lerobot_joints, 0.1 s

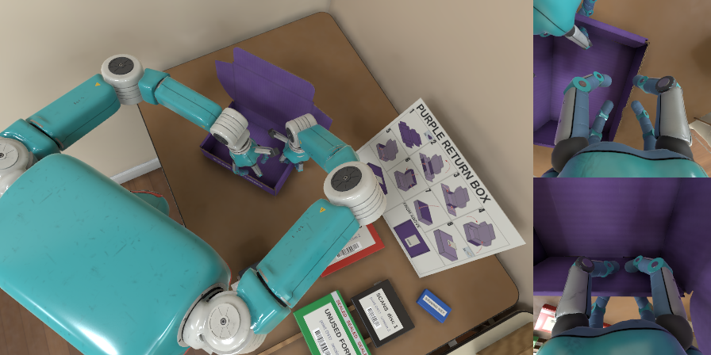R joints 95 36 -115 83 -73 51 -80, 503 -160 41, 0 1 -100, 73 -68 -1, 13, tips 0 -15 118, 15 0 119, 0 12 118, -11 0 117. L joints 80 17 -72 93 -105 77 -26, 394 -78 121, 6 -24 -97, -46 -87 19, 44, tips 0 29 123, 29 0 123, 0 -28 124, -28 0 123. Torso joints 411. Base. Camera 122 -297 1018, 28 18 -94, 53 -85 -1
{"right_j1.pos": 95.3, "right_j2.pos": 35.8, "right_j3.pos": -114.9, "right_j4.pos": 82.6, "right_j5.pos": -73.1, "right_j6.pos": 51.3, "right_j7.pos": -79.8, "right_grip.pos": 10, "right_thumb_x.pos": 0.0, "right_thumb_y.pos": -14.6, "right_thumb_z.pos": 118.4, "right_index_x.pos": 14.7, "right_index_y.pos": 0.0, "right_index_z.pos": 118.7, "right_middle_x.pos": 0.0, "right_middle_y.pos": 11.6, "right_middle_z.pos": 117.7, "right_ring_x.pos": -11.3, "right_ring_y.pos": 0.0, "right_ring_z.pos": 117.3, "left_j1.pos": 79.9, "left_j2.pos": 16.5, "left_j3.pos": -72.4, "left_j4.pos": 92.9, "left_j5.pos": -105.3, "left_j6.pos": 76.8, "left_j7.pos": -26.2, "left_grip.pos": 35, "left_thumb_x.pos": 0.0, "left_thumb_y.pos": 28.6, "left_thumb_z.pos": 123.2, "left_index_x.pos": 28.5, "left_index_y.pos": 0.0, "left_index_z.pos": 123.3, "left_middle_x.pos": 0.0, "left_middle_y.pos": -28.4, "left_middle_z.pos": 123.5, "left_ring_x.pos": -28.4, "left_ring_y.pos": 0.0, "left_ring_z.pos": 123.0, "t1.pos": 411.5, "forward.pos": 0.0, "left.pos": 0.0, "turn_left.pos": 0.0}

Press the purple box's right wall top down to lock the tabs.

{"right_j1.pos": 95.2, "right_j2.pos": 35.7, "right_j3.pos": -114.9, "right_j4.pos": 82.5, "right_j5.pos": -73.1, "right_j6.pos": 51.3, "right_j7.pos": -79.8, "right_grip.pos": 0, "right_thumb_x.pos": 0.0, "right_thumb_y.pos": -3.9, "right_thumb_z.pos": 111.6, "right_index_x.pos": -6.3, "right_index_y.pos": 0.0, "right_index_z.pos": 105.7, "right_middle_x.pos": 0.0, "right_middle_y.pos": -5.4, "right_middle_z.pos": 105.8, "right_ring_x.pos": 4.7, "right_ring_y.pos": 0.0, "right_ring_z.pos": 106.3, "left_j1.pos": 82.2, "left_j2.pos": 8.6, "left_j3.pos": -73.9, "left_j4.pos": 86.9, "left_j5.pos": -106.6, "left_j6.pos": 78.8, "left_j7.pos": -18.0, "left_grip.pos": 34, "left_thumb_x.pos": 0.0, "left_thumb_y.pos": 28.3, "left_thumb_z.pos": 123.5, "left_index_x.pos": 28.9, "left_index_y.pos": 0.0, "left_index_z.pos": 123.4, "left_middle_x.pos": 0.0, "left_middle_y.pos": -28.3, "left_middle_z.pos": 123.6, "left_ring_x.pos": -29.0, "left_ring_y.pos": 0.0, "left_ring_z.pos": 123.6, "t1.pos": 411.4, "forward.pos": 0.0, "left.pos": 0.0, "turn_left.pos": 0.0}
